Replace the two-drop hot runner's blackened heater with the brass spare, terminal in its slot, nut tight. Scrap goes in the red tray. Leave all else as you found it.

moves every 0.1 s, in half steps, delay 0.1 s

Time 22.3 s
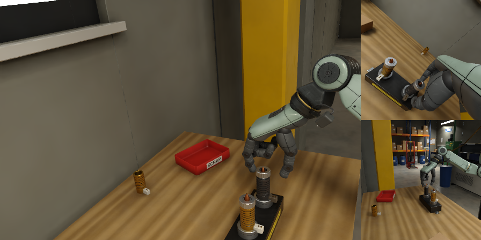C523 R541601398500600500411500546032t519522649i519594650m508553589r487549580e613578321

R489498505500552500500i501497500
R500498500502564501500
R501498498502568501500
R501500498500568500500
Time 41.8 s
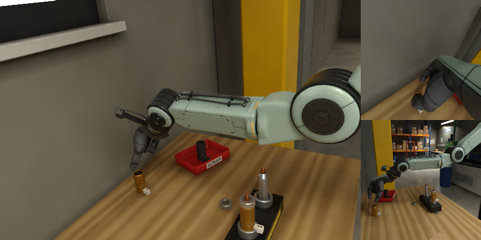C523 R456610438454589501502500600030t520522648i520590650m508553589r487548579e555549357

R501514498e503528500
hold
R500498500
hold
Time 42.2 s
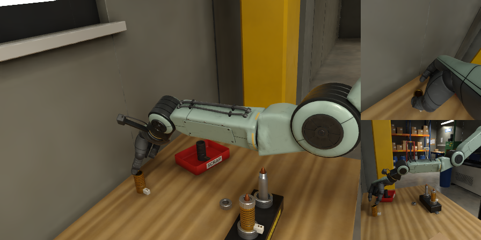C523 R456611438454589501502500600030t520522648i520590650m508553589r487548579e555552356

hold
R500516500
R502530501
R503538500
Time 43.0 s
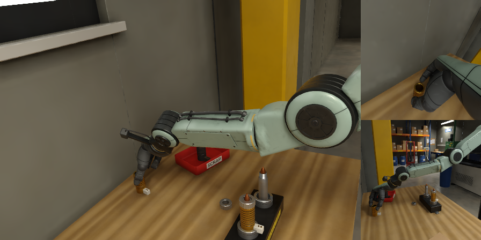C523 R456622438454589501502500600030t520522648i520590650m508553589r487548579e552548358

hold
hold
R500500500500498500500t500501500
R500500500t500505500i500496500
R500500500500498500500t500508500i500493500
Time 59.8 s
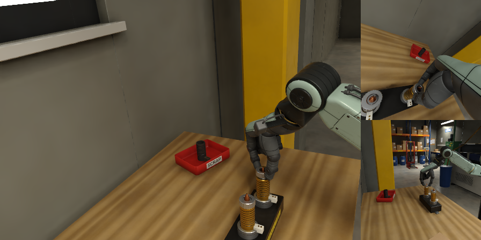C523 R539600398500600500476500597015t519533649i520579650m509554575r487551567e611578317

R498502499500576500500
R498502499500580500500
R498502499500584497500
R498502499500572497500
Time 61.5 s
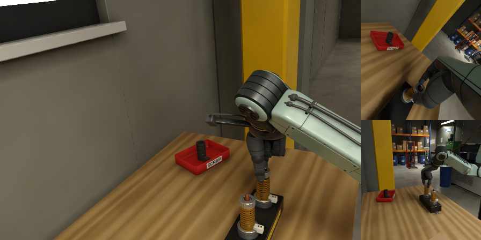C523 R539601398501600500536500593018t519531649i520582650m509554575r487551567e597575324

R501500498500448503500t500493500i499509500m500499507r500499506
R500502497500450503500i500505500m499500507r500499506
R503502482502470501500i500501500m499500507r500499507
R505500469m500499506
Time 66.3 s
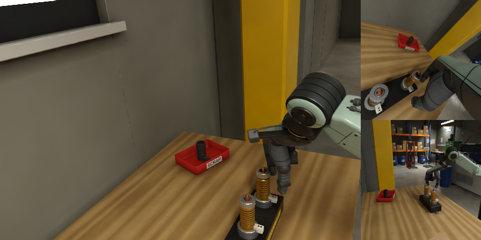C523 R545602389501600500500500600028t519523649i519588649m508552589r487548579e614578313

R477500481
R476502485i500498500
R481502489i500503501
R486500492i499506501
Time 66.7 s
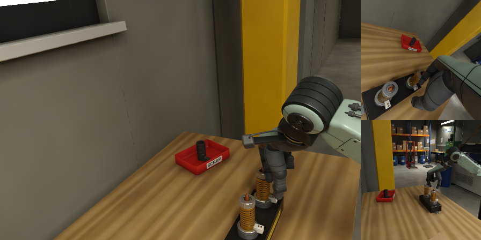C523 R540602385501600500498500600024t519523649i520580649m508552589r487548579e613578313

R485500497i499507501
R486500500i499507501
R485500504i499508501
R485502507i499508500
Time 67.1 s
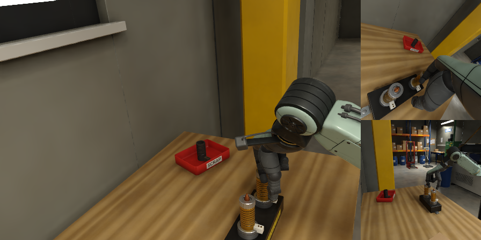C523 R537602384500600500498500600026t519523649i520585650m508552589r487548579e611578314

R487502511i499508500
R491500516
R494500518i499509501
R498502520
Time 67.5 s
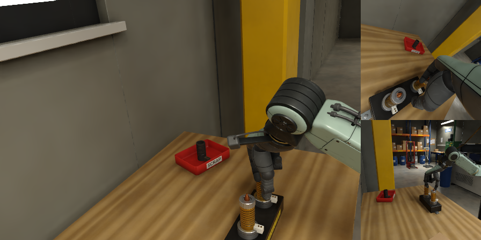C523 R535602386500600500498500600027t519523649i520586649m508552589r487548579e609578315

R504502522i499510501
R509500521i498510500
R512500518
R516502516i497509500
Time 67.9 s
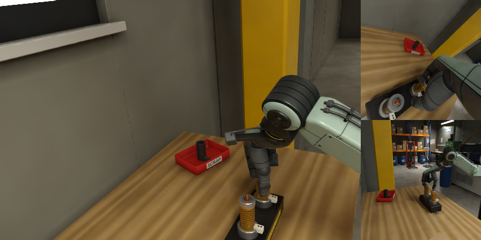C523 R534602390500600500497500600029t519523649i521589650m508552589r487548579e607577317

R520500514
R522500511i497501500
R521502508i497497500
R519502504i498494500
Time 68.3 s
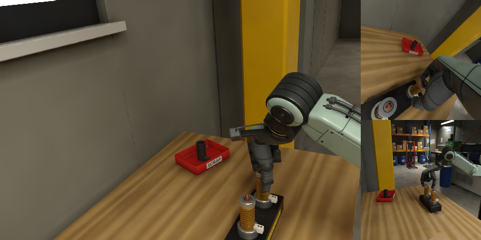C523 R537602393500600500497500600034t519523649i519599650m508552589r487548579e608578317

Ri499492500
Ri500491499
Ri500489499
R502500497i501488499
Ri501488499
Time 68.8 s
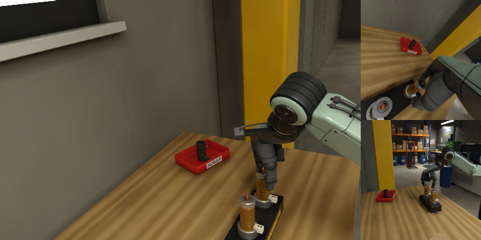C523 R539602394500600500498500600032t519523649i518596650m508552589r487548579e609578317

Ri501487499
Ri501486499
Ri502485498
Ri502484498
R503500492i502483498
R509500491i502483498
R514500490i502482498
R517500490i502481498
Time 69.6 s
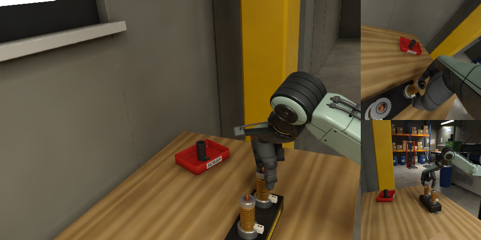C523 R540602394500600500498500600031t519523649i519594650m508552589r487548579e609578316

R515500489i502480497
R512500484i503481497
R507500483i503482497
R502500480
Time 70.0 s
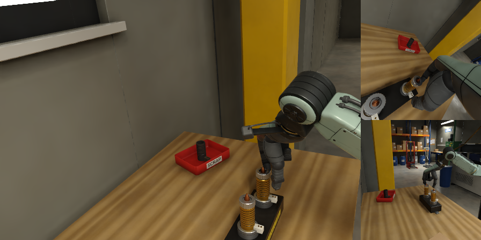C523 R543602394500600500499500600029t519523649i519590650m508552589r487548579e611578315

R498500479
R493500478
R488498479i502490498
R488500482i500501500
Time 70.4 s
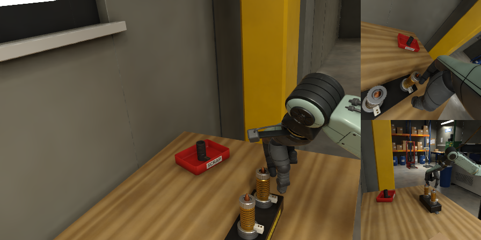C523 R545602390500600500499500600023t519523649i521578648m508552589r487548579e613578313

R490500483i499506501
R490500486i499509502
R488502486i499510502
R484502488i499510502
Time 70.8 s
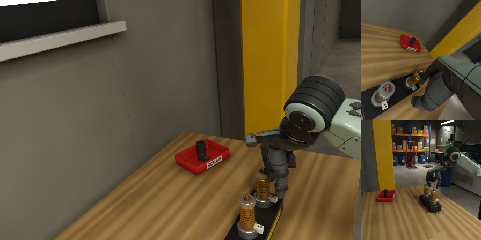C523 R543602386501600500498500600024t519523649i520580648m508552589r487548579e614578313

R481502492i499509501
R481502496i500508501
R482502502i500508501
R484502506i500508501
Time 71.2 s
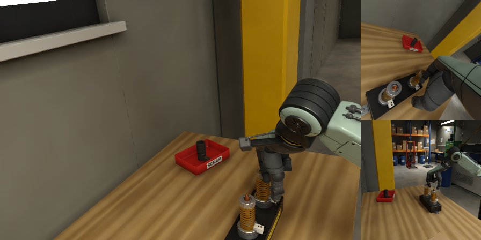C523 R539602384500600501498499600027t519523649i520586650m508552589r487548579e612578314

R486502510i500508500
R488502514i499508500
R490502517i499509500
R494502518
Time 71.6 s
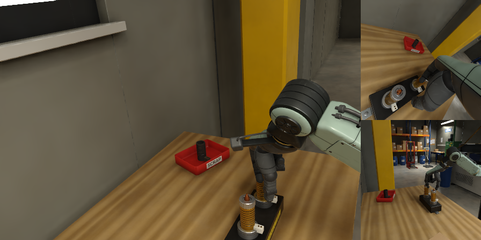C523 R536602385500600500498500600028t519523649i520587650m508552589r487548579e609578315

R499502519i499510500
R505502521
R508502520i498508500
R510500520
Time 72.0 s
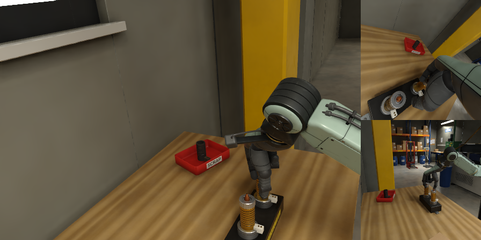C523 R534602388500600500497500600029t519523649i521590650m508552589r487548579e607578316

R514500518i496507501
R518502516
R521502512i497499500
R521502508i498496500
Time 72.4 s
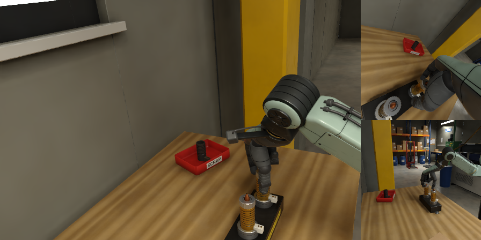C523 R536602392500600500497500600034t519523649i519598651m508552589r487548579e607577317

R520500502i499493499
R519500501i499492499
R518502498i500490499
R518500496i500489499
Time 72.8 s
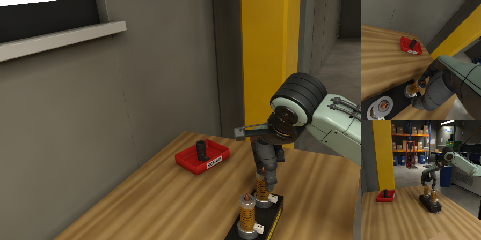C523 R539602394500600500498500600033t519523649i518598650m508552589r487548579e609578317

R517500493i501488499
R514500490i501487499
R511500488i501487499
R506500485i501487499
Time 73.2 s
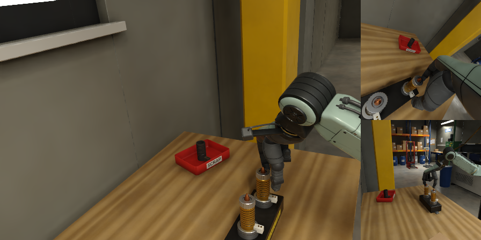C523 R543602393500600500498500600032t519523649i518595650m508552589r487548579e611578315

R503500482i501487499
R498500479i501487499
R493500478i501486498
R489500477i502487498
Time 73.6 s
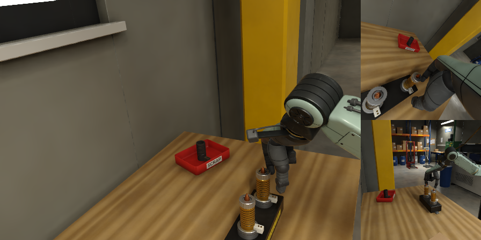C523 R545603391501600500499500600030t519523649i519592650m508552589r487548579e613578313

R482500480
R478502482i501494499
R480502486i500500501
R483502490i499504501
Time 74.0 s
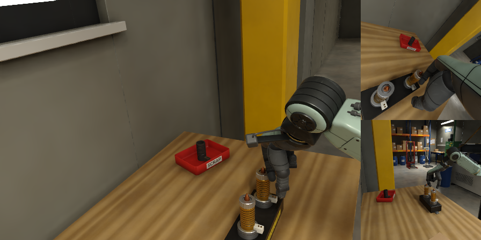C523 R543602386500600501499499600023t519523649i521579648m508552589r487548579e614578313

R484502491i499506501
R485500494i499507501
R484500498i499507501
R476500503i499507501
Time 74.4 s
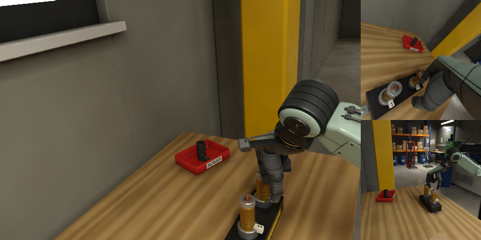C523 R539603384500600500498500600026t519523649i520583649m508552589r487548579e612578313

R470500508i499507500
R473500520i500505500
R481500530i500502500
R492500536i500499500
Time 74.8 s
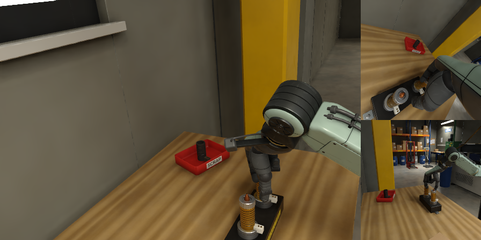C523 R533603386501600500498500600030t519523649i519591650m508552589r487548579e607578316

R502498538
R513498536
R522500531
R528500523
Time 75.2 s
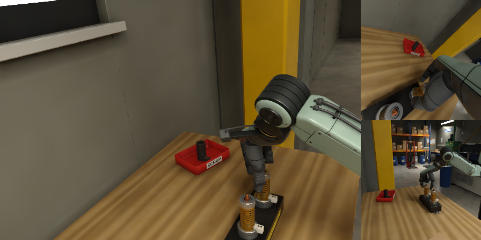C523 R533602394501600500498500600030t519523649i519590650m508552589r487548579e604577319

R531500515502496501500
R521500508500474500500
R509500501500448500500
R501498498500434500500
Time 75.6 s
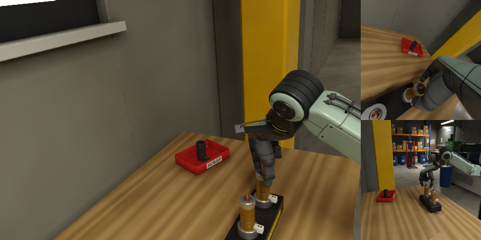C523 R539603398500600500489500599029t519523649i519590650m508552589r487548579e608578318

R500500500502434501500
R500500500502434501500
R500500500500434500500
R500500500499434502500
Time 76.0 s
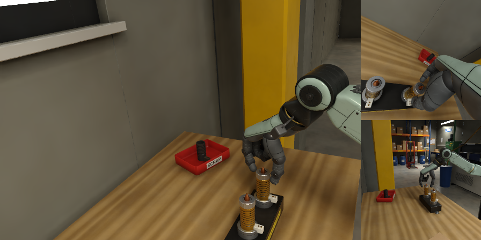C523 R539603398501600500442500582029t519523649i519590650m508552589r487548579e613578317

R500500500499434502500
R500500500499434502500
R500500500498430499500
R500500500498426499500
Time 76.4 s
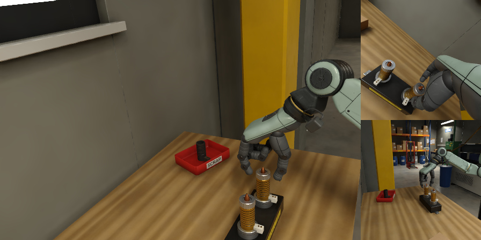C523 R539603398500600501410500543029t519523649i519590650m508552589r487548579e612577322

R499500502498420499500
R499500502497414500500
R500500500497410500500
R500500500498416499500
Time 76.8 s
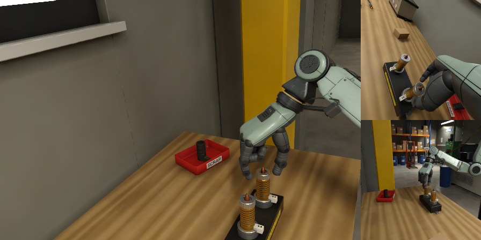C523 R539603398500600501403500475029t519523649i519590650m508552589r487548579e604572340

R500498500498448499500
R500498500498482499500
hold
R501498498498500499500
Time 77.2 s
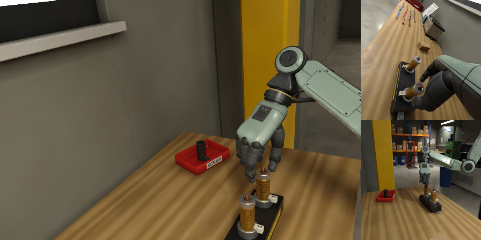C523 R539603398499600501416500445029t519523649i519590650m508552589r487548579e601570346

hold
Rt500502500i500498500
Rt500505500i500495500
Rt501509500i501491500
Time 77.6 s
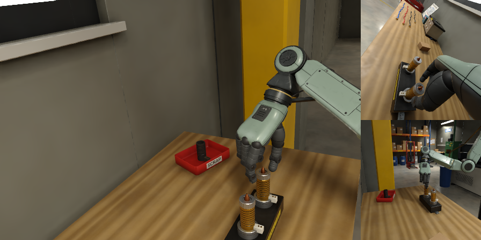C523 R539602398500600500416500445029t519523649i519590650m508552589r487548579e600570346

R501500498t500510500i501490500
Rt500511500i501489500
Rt499500500i501489500
Rt501504498i501495498
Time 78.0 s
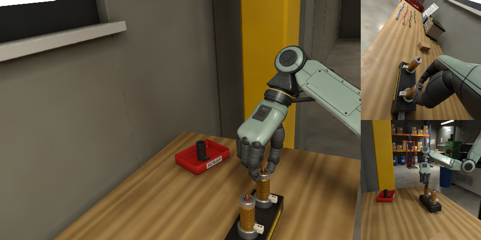C523 R539602398500600500416500445015t519532649i520580651m508552589r487548579e600570346

Rt501514495i502486495m500500497r500501497
Rt503525493i504479492m500500496r500500496
Rt503526492i504477492
R500498500500504500500m500500496r500500497
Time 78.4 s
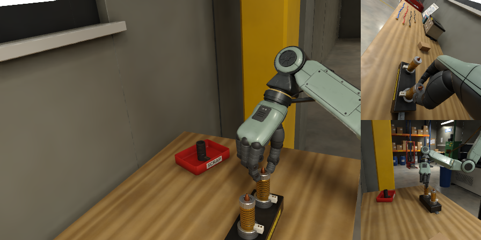C523 R539603398500600500416500445014t520532648i521578650m508552587r487549577e600570346

R500500500500528500500i503476492m500500496r500500497
R500500500500552500500m500500496r500500497
R501498498500564500500m500500496r500501497
R500500500503566500500m500500496r500501497
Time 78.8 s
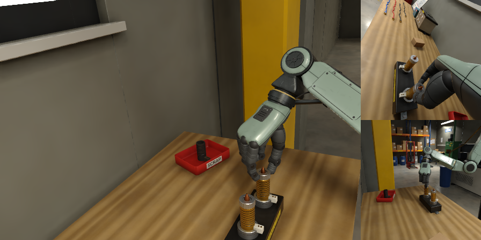C523 R539603398500600499405500470013t519533648i520578650m508552581r487549572e605573338

R500500500503566500500
R500500500502566501500m500501497r500501497
R500500500500566500500
R500498500500566500500
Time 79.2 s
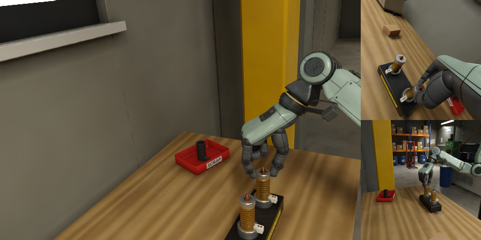C523 R539603398500600500401500514013t518533648i520578650m508553577r487550569e609576329

R500498500502566501500m500501499r500501499
R502498501503564500500t509524493
R502498501503548500500
R502498501500532500500
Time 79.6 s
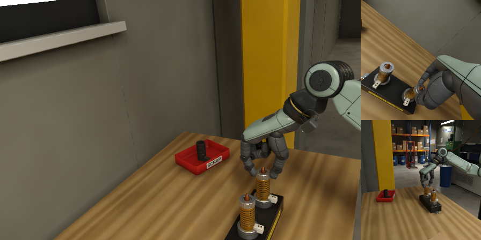C523 R539603398500600500420500559014t513533648i521578650m508554576r487551567e612578319

R503498502500524500500t514525493i503477492
R503500502501524498500
R500500500500496500500
Rt516526493
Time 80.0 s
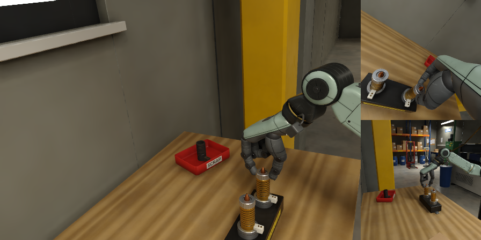C523 R539603398500600500433499574014t512533648i521578650m508554576r487551567e613578317

hold
hold
Rt516526493i502478493
Rt512519496i502485496
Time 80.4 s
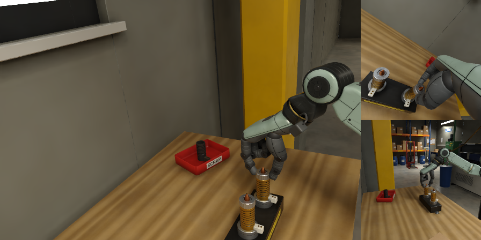C523 R539603398499600500428499569014t513532648i521578650m508554576r487551567e613578317

Rt504505499i501495499
Rt500499500i501500500
Ri499501500
R501498498
R503492500t501500500i499501500
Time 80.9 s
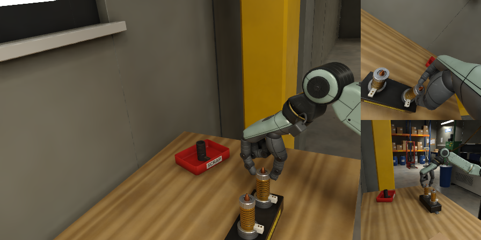C523 R539603398499600500428499570018t512530648i521580650m508554576r487551567e613578318

R502484501t501497500i500502500
R500470500t503493500i499507499m500499505r500499504
R500454500499500502500t505492500i499510499m500499507r500499506
R504442498495500504500i499507500m500500507r500499506
